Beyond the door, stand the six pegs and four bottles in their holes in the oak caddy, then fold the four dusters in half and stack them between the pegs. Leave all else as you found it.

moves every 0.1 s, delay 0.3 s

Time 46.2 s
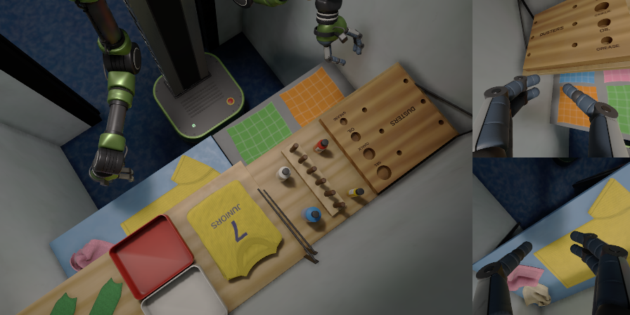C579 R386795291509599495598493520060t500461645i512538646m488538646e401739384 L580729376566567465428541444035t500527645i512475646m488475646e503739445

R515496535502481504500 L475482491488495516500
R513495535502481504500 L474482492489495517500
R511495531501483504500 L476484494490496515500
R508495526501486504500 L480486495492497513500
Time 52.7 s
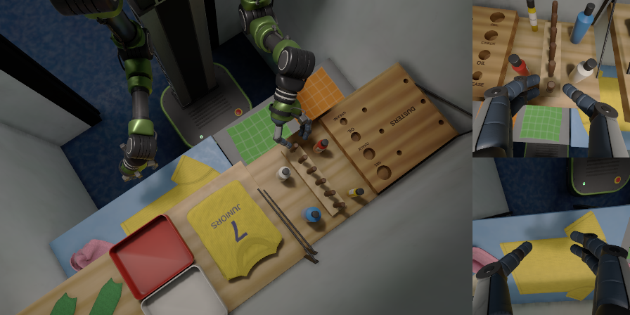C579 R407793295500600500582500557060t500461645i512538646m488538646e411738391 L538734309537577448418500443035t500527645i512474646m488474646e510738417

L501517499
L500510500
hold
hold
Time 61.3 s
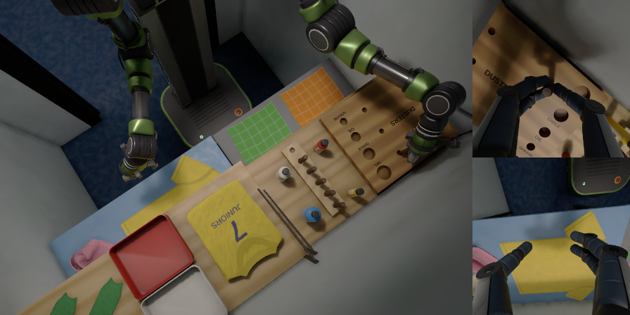C579 R407793295500600500582500557060t500461645i512538646m488538646e411738391 L627736303525597500469508405004t500510644i512489645m488487646e559698380

hold
hold
hold
hold
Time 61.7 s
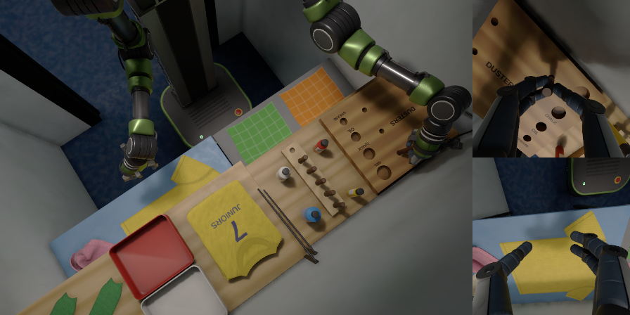C579 R407793295500600500582500557060t500461645i512538646m488538646e411738391 L627736303521598504474509404004t500510644i512489645m488487646e560695378

L500501501
L500502502
L500504502
L500504502
L499505501
L499505501
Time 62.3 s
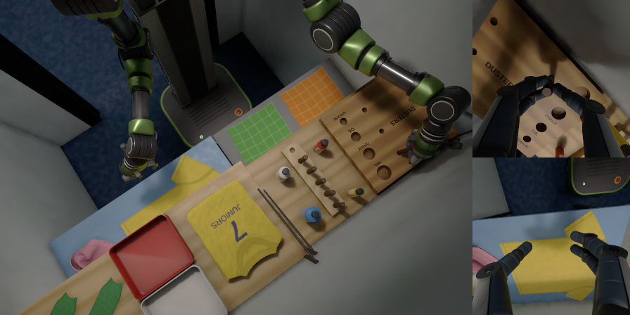C579 R407793295500600500582500557060t500461645i512538646m488538646e411738391 L627736303521598504474509404004t500510644i512489645m488487646e560695379

L499505501
L499505501
L499505501
L499505501
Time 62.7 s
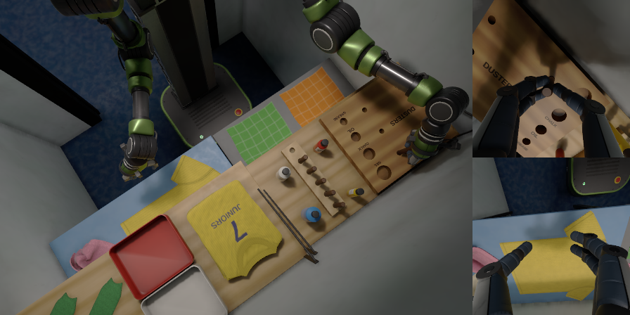C579 R407793295500600500582500557060t500461645i512538646m488538646e411738391 L627738303521598504474509404004t500510644i512489645m488487646e560696379

L499505501t500491497i500508497m500513494
L499505501
L499505501
L499505501
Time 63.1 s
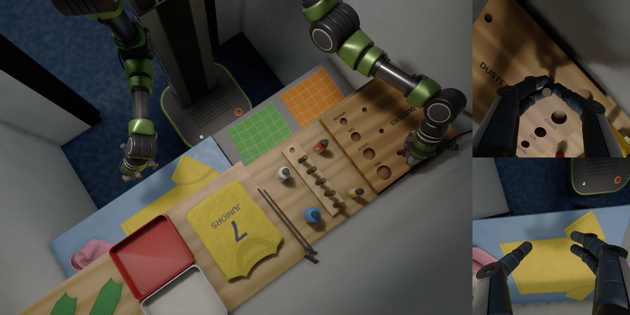C579 R407793295500600500582500557060t500461645i512538646m488538646e411738391 L627740303521598504474509404004t500510644i512489645m488488645e560696379

L499505501
L499504501
L499499501
hold
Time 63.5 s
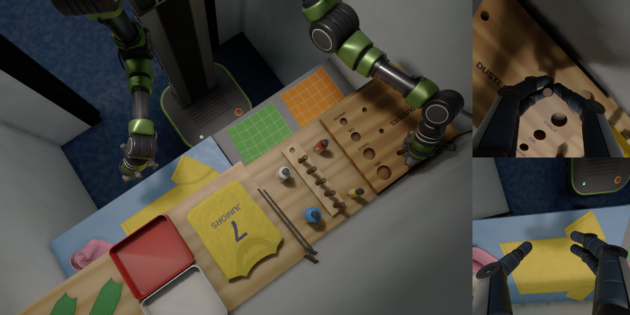C579 R407793295500600500582500557060t500461645i512538646m488538646e411738391 L627742303521598504474509404004t500510645i512489645m488488645e560696379

hold
hold
hold
hold
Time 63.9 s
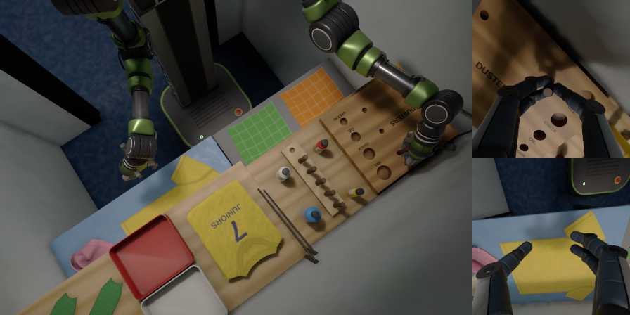C579 R407793295500600500582500557060t500461645i512538646m488538646e411738391 L627742303521598504474509404004t500510645i512489645m488488645e560696379

Lt500491496i500506497m500511495
Lt500496498i500503499m500505498
Lt500501500i500499500m500499500
Lt500502500i500498500m500498500
Lt500503500i500497500m500497500
Lt500504500i500496500m500496500
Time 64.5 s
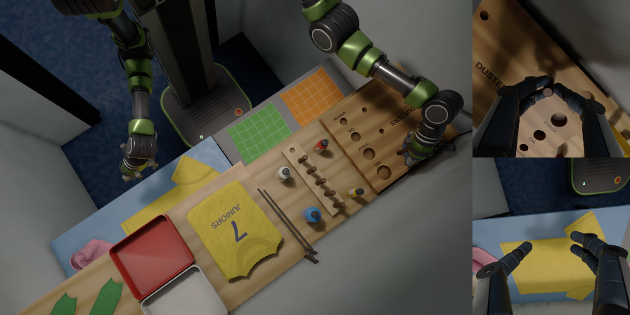C579 R407793295500600500582500557060t500461645i512538646m488538646e411738391 L627742303521598504474509404006t500511645i512489645m488487645e560696379

Lt500512500i500490500m500489500
Li500491501m500491501
Li500493501m500495501
hold
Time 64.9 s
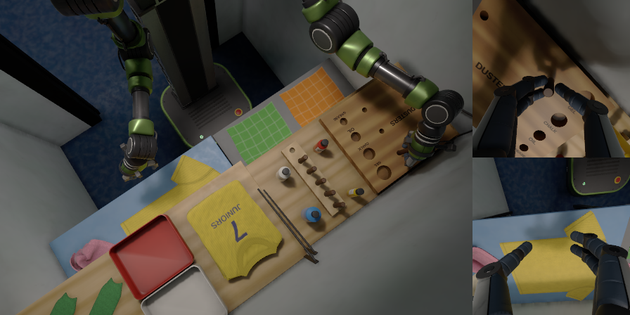C579 R407793295500600500582500557060t500461645i512538646m488538646e411738391 L627742303521598504474509404018t500517645i512483646m488482645e560696379

hold
Li500499500
Lm500499500
L498493502
L497484502
L494473503499500499500
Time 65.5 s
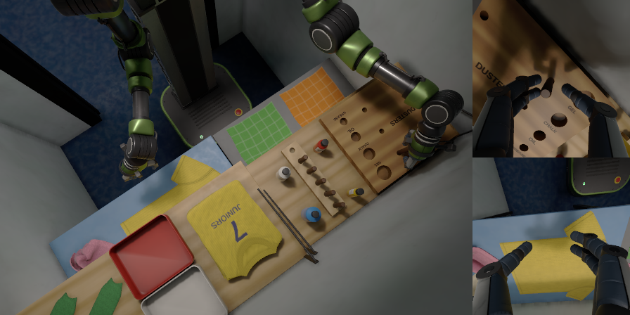C579 R407793295500600500582500557060t500461645i512538646m488538646e411738391 L627742303521598504474509404031t500525645i512476647m488477646e560696379

L491465503499501498500
L482466504497503495500
L473472504494506492500
L464482505492509489500
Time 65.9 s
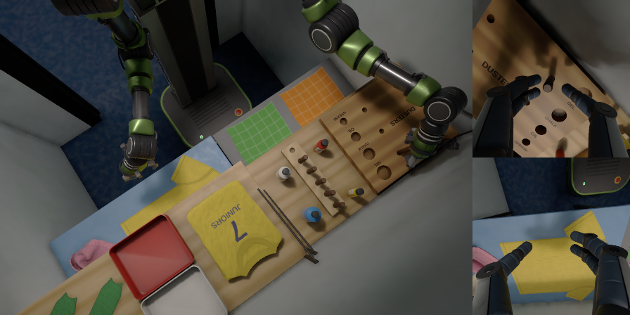C579 R407793295500600500582500557060t500461645i512538646m488538646e411738391 L626735303522598503474509404032t500525645i512476646m488476646e559697379

L459487506490511487500
L456491507490512486500
L455492507489512485500
L455492507489511485500
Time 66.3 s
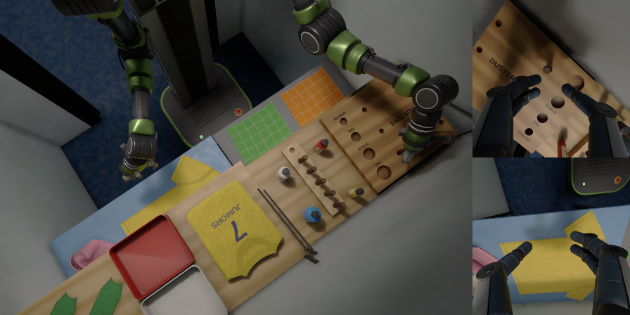C579 R407793295500600500582500557060t500461645i512538646m488538646e411738391 L617728304533594493466504406032t500525645i512476646m488476646e551708384

L456492506489511485500
L456492506489511485500
L456493506489512485500
L456493506489512485500
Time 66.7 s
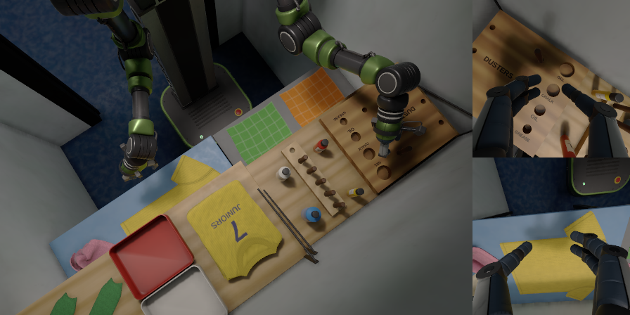C579 R407793295500600500582500557060t500461645i512538646m488538646e411738391 L602725305546585476454500411032t500525645i512476646m488476646e538722392

L456493506490512486500
L457493506489512486500
L457493506489512485500
L456495506489512485500
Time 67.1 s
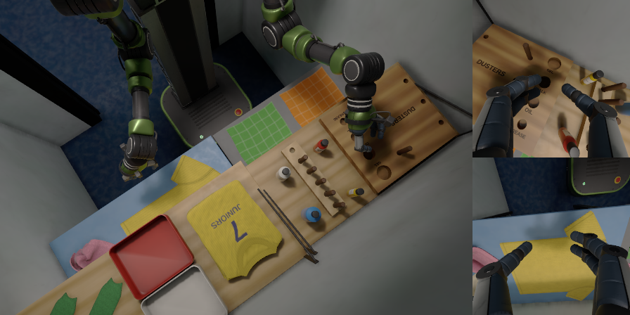C579 R407793295500600500582500557060t500461645i512538646m488538646e411738391 L588722306556573459442498418032t500525645i512476646m488476646e527731402

L455496505488511486500
L453500503488510487500
L451505501487510488500
L450509500487509488500
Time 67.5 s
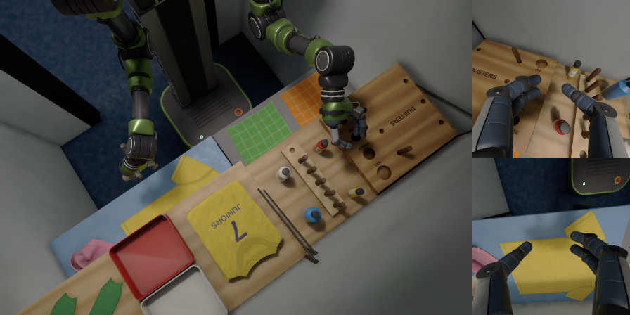C579 R407793295500600500582500557060t500461645i512538646m488538646e411738391 L574720307560557444432500427032t500525645i512476646m488476646e516736414

L449511499486509488500
L451512498486509489500
L453514497487509489500
L463520495489507491500
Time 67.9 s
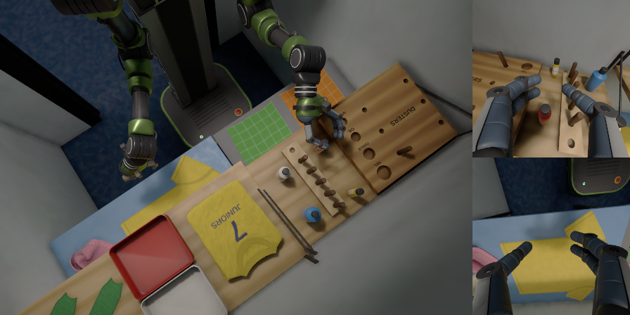C579 R407793295500600500582500557060t500461645i512538646m488538646e411738391 L558722307560539430424500435032t500525645i512476646m488476646e507739428

L475528491492505493500
L489536487
L499542485
L504541486499501500500
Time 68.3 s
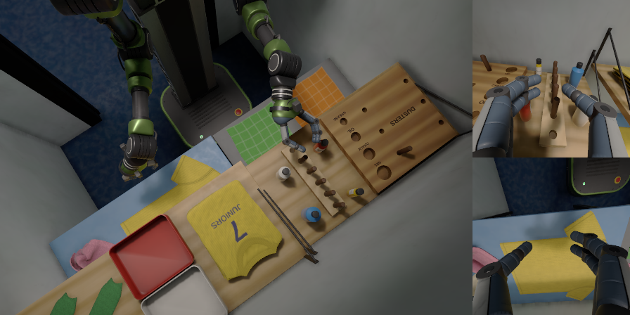C579 R407793295500600500582500557060t500461645i512538646m488538646e411738390 L544728304557523421419500441032t500525645i512476646m488476646e503740438

L505535490
L504523495
hold
hold
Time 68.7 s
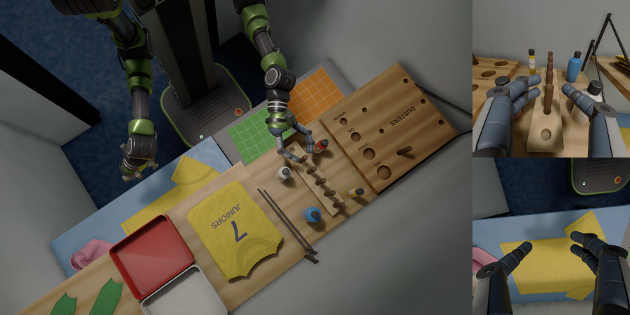C579 R407793295500600500582500557060t500461645i512538646m488538646e411738390 L545741299557521420418500442032t500525645i512476646m488476646e504740436

L500500501
hold
hold
hold
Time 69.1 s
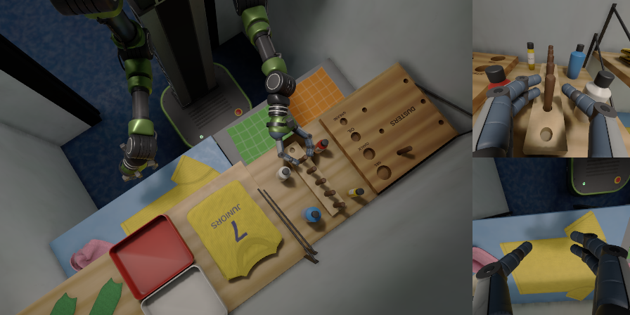C579 R407793295500600500582500557060t500461645i512538646m488538646e411738391 L545744299556521420418500442032t500525645i512476646m488476646e504740436

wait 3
Lt500496500i500505500m500504500
L500500501
Li500505500m500504500
Lt500496500i500505500m500504500
Li500505500m500504500
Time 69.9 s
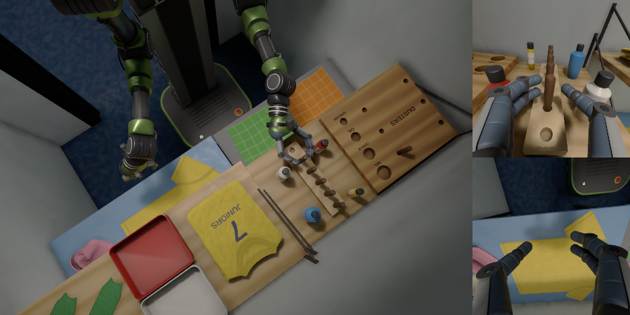C579 R407793295500600500582500557060t500461645i512538646m488538646e411738390 L545744299556521420418500442026t500522645i512479647m488478646e504740436

Lt500496500i500505500m500504500
Lt500496500i500505500m500504500
Li500505500m500504500
Lt500499501i500502500m500504500
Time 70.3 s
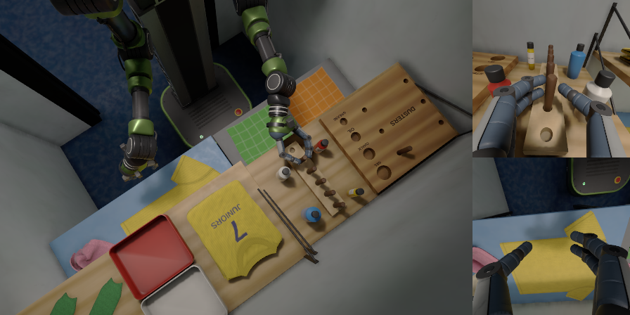C579 R407793295500600500582500557060t500461645i512538646m488538646e411738390 L545744299556521420418500442017t500518645i512485647m488483646e504740436

Lt500502500i500500499m500505500
Lt500499500i500502499m500501500
Lt500493497i500506498m500503498
Lt500487495i500509497m500506497
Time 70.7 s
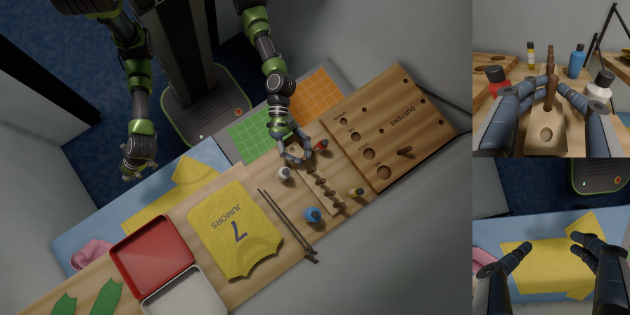C579 R407793295500600500582500557060t500461645i512538646m488538646e411738390 L545744299556521420418500442014t500518646i512487647m488486647e504740436

Lt500486494i500510496m500508496
Lt500488495i500510496
Lt500489496i500511496m500508497
hold
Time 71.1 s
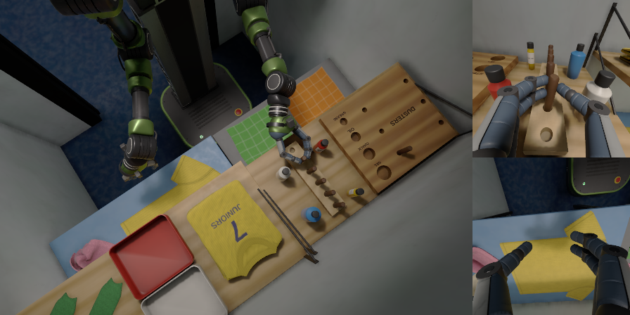C579 R407793295500600500582500557060t500461645i512538646m488538646e411738390 L545744299556521420418500442011t500515644i512488646m488487646e504740436

hold
L500490501
L500479501
L501464501
L502453501
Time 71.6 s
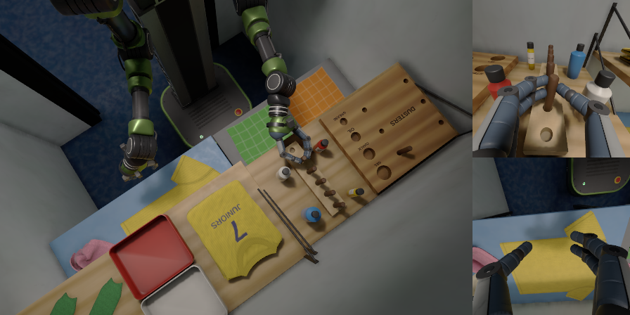C579 R407793295500600500582500557060t500461645i512538646m488538646e411738390 L545744299556521420418500442011t500515645i512488646m488487646e504740436

L505447502
L509446504500499500500
L518454506500498500500
L527464509499496500500
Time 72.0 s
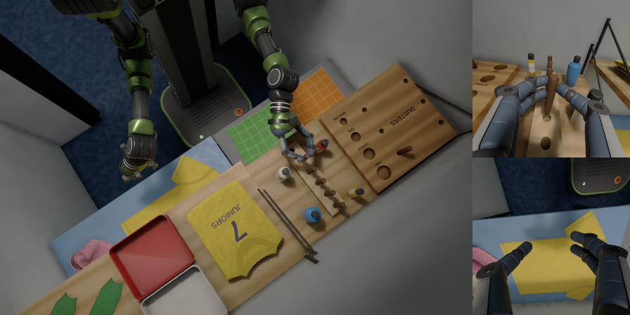C579 R407793295500600500582500557060t500461645i512538646m488538646e411738390 L546731299556521420418500442011t500515645i512488646m488487646e504740434

L538478512499494500500
L546488514499492500500
L551494516499490500500
L553497517499490500500
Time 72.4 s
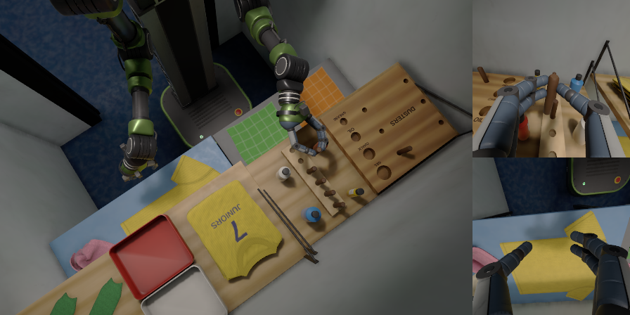C579 R407793295500600500582500557060t500461645i512538646m488538646e411738390 L554718301559521422420500440011t500515645i512488646m488487646e506739429

L554498517499490500500
L554500516499490500500
L554503516499490500500
L553505516499490500500
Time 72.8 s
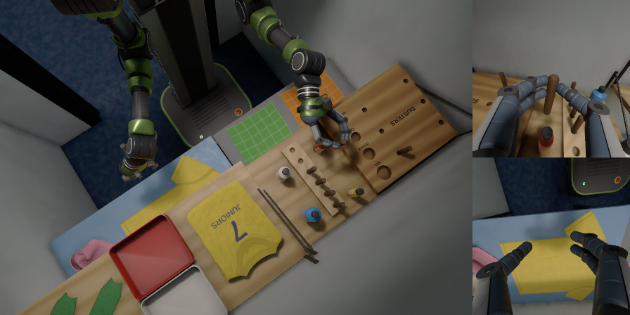C579 R407793295500600500582500557060t500461645i512538646m488538646e411738390 L571716306567520428427499432011t500515645i512488646m488487646e508739428

L553506517499490500500
L553506517499490500500
L553507517499490500500
L553507516499491500500
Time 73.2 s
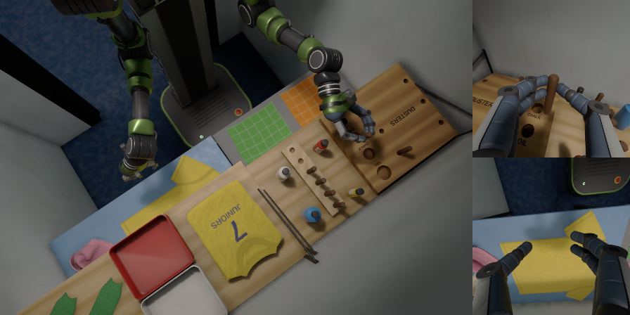C579 R407793295500600500582500557060t500461645i512538646m488538646e411738391 L589718311574519436435498424011t500515645i512488646m488487646e511739425

L553507516499491501500
L553507516499491501500
L553507516499490501500
L553507516499490500500
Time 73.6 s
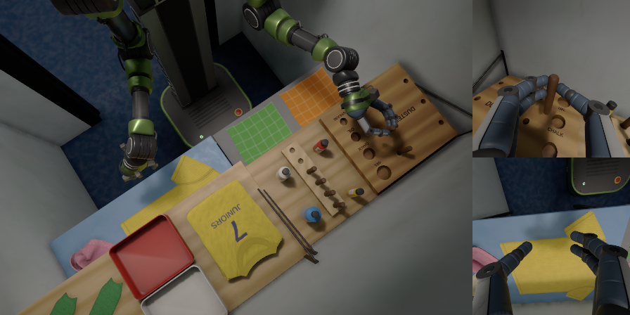C579 R407793295500600500582500557060t500461645i512538646m488538646e411738391 L607720316580519444443497418011t500515645i512488646m488487646e516738422

L553507516499490500500
L553506516499491500500
L553507516499491500500
L553507516500491500500
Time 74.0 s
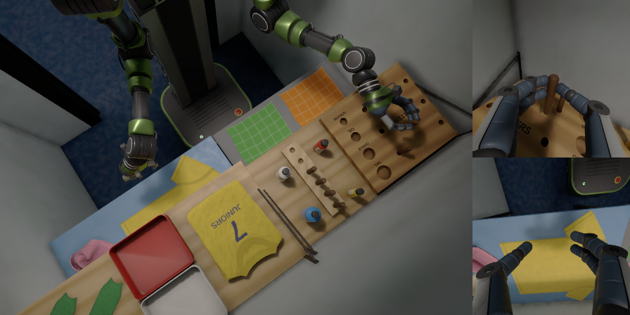C579 R407793295500600500582500557060t500461645i512538646m488538646e411738391 L625723322586519452452496412011t500515645i512488646m488487646e523736419

L553509515500491500500
L552512514500493500500
L550518512499495500500i500512495
L547522511
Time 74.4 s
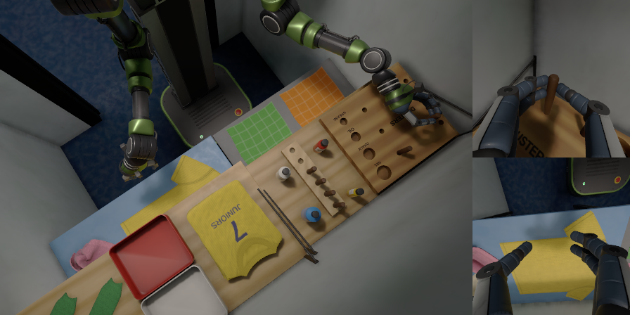C579 R407793295500600500582500557060t500461645i512538646m488538646e411738391 L643726327590519461461495408011t500515645i512488646m488487646e531733415

L540521508
L530517506500499500500
L518510504
hold
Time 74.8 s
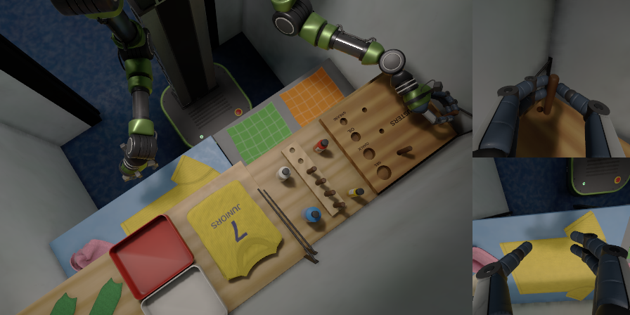C579 R407793295500600500582500557060t500461645i512538646m488538646e411738391 L659732330592518465465494406011t500515645i512489646m488487646e541729412

hold
L499499501
hold
hold
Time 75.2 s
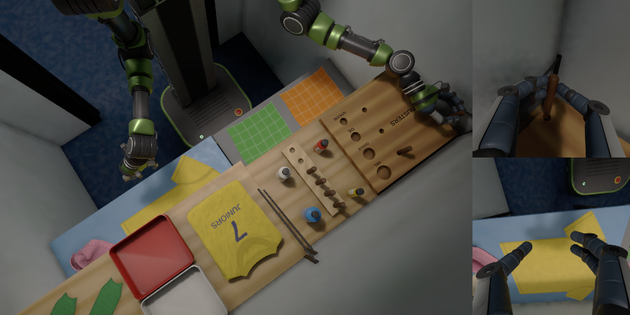C579 R407793295500600500582500557060t500461645i512538646m488538646e411738391 L664735331592518465466494406011t500515645i512489646m488487646e544727412

hold
hold
L498499500
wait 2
L498500500
L497502500
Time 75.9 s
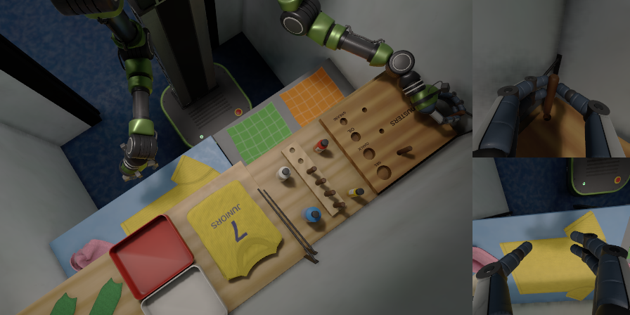C579 R407793295500600500582500557060t500461645i512538646m488538646e411738391 L664735331592519466466494406011t500515645i512489646m488487646e544727411

L496504500
L496505500
L497505500
L498505501
L498505501
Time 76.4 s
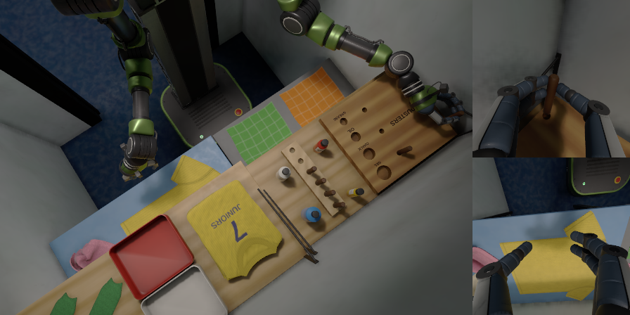C579 R407793295500600500582500557060t500461645i512538646m488538646e411738391 L663736331592519466466494406011t500515645i512489646m488487646e543727412

L499505501
L499506501
L499506500
L499506501
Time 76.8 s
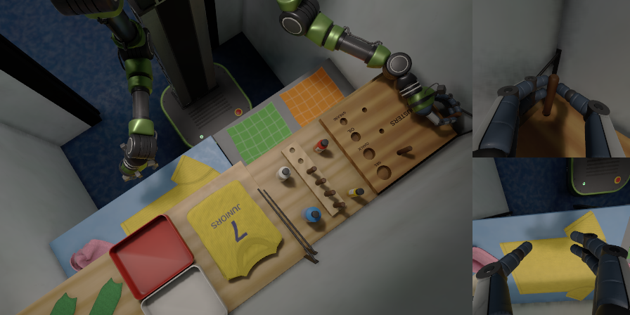C579 R407793295500600500582500557060t500461645i512538646m488538646e411738391 L663738331592518466466495406011t500515645i512489646m488487646e543728412

L499505500
L499505501
L499505501
L498505501
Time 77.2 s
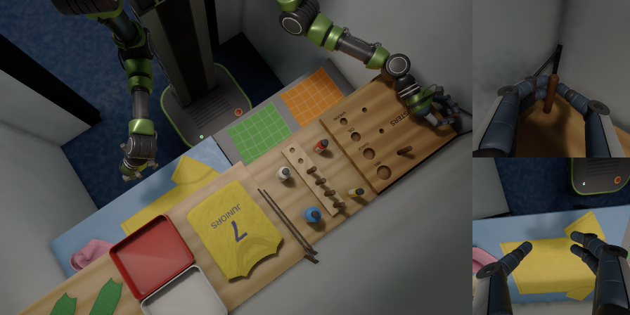C579 R407793295500600500582500557060t500461645i512538646m488538646e411738391 L663741331592519466466494406011t500515645i512489646m488487646e543727412

L499505501
L499505500
L499505500
L499505500
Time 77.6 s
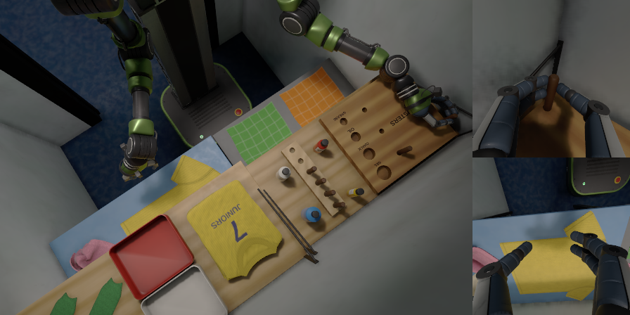C579 R407793295500600500582500557060t500461645i512538646m488538646e411738391 L663743331592518466466494406011t500515645i512489646m488487646e543727412

L498504501
L499499501
hold
hold
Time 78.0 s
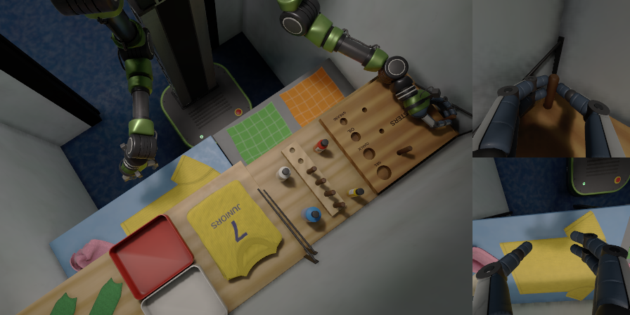C579 R407793295500600500582500557060t500461645i512538646m488538646e411738391 L663744331592518466466494406011t500515645i512489646m488487646e544727411

Lt500490497i500513495m500507498
hold
hold
Li500512495
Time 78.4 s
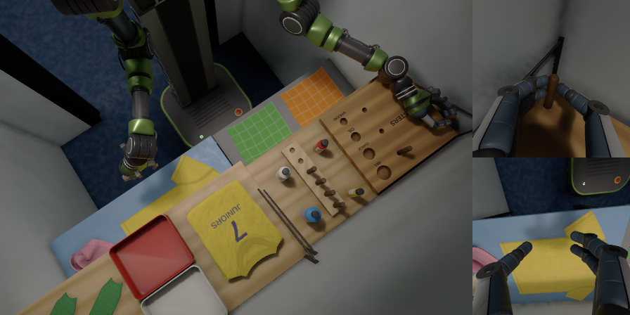C579 R407793295500600500582500557060t500461645i512538646m488538646e411738391 L663744331592518466466494406011t500516645i512489646m488487646e544727411

Lt500495498i500506498m500503499
Lt500500499i500499500m500499500
Lt500502500i500498500m500498500
Lt500502500i500497500m500497500
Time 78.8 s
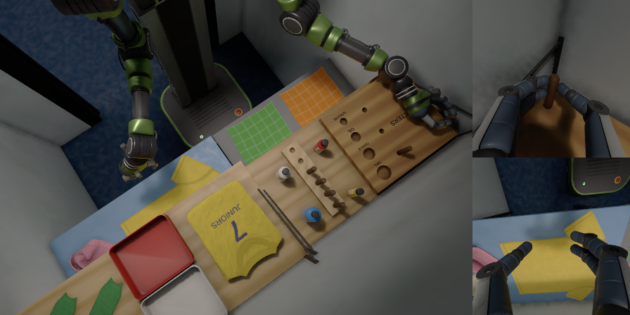C579 R407793295500600500582500557060t500461645i512538646m488538646e411738391 L663744331592518466466494406011t500516645i512489646m488487646e544727411

Lt500504500i500497500m500496500
L498498501t500508500i500490500m500492500
Lt500505500m500492500
Lt500503500
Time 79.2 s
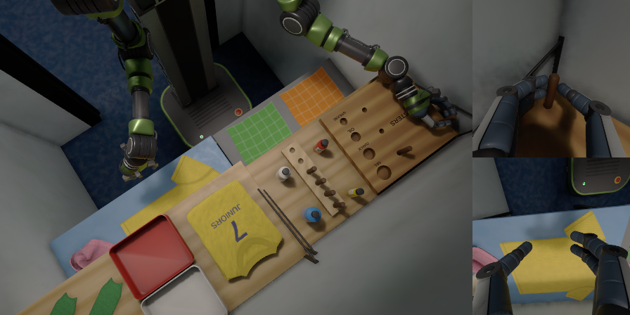C579 R407793295500600500582500557060t500461645i512538646m488538646e411738391 L663744331592519466466494406016t500519645i512486647m488485646e544727411

Li500496500
hold
hold
hold
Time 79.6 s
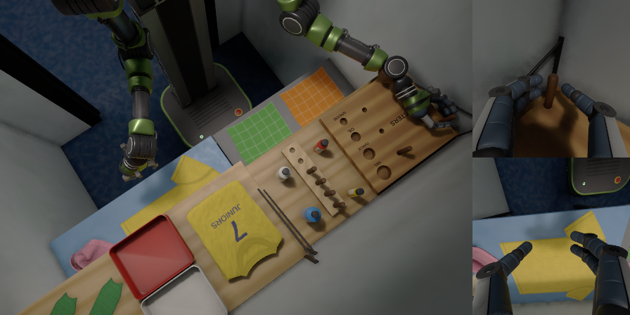C579 R407793295500600500582500557060t500461645i512538646m488538646e411738391 L663744331592519466466494406031t500525645i512477647m488477646e543727412

L495496502
L488490505
L477483506501501501500
L466477506502502503500
L457474502504503506500
L452474497506504509500
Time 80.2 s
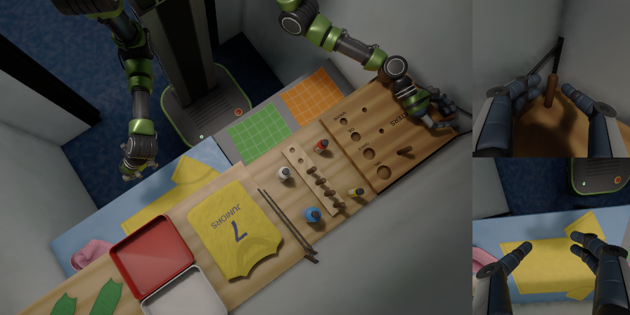C579 R407793295500600500582500557060t500461645i512538646m488538646e411738391 L661743332592519466466495406031t500525645i512476647m488476646e541729413

L450476493507505511500
L449478490508506513500
L449479489508506514500
L449479488509506514500
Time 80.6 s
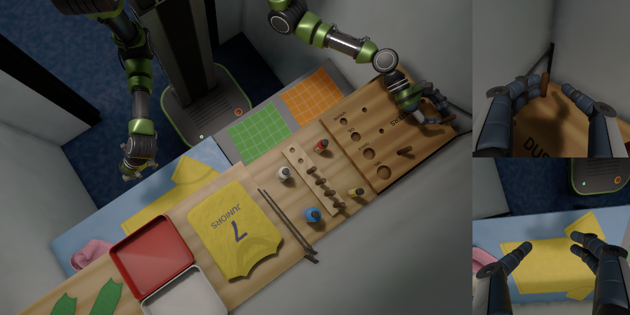C579 R407793295500600500582500557060t500461645i512538646m488538646e411738391 L647735331589527463463496407031t500525645i512476647m488476646e532733416

L449480488509506514500
L448480488509506514500
L448482486509506514500
L449485484509505514500
